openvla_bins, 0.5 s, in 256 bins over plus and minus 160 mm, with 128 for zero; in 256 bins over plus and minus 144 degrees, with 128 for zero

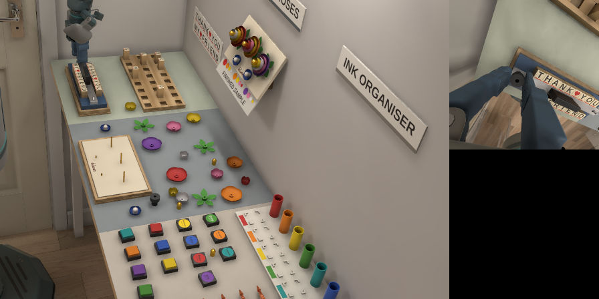R -462 -296 1842, -13 78 62, 53 58 -62, 24. Base. Camera 1886, 13 -77 -62

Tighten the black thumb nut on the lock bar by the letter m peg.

123 129 127 125 149 145 1 128 128 128
